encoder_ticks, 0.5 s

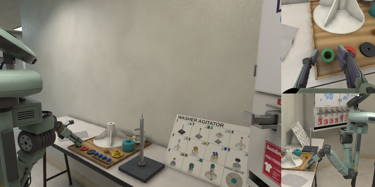R joints -115 33 58 136 114 102 14, 542 287 791, 68 -6 -73, -8 -100 0, 54. Torso joints 569. Base. Camera 7 -867 1305, 69 71 -16, 72 -70 0
734,2419,2705,3592,3343,3212,2206,54,569,0,0,2048

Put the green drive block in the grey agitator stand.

722,2402,2718,3591,3357,3211,2223,29,569,0,0,2048
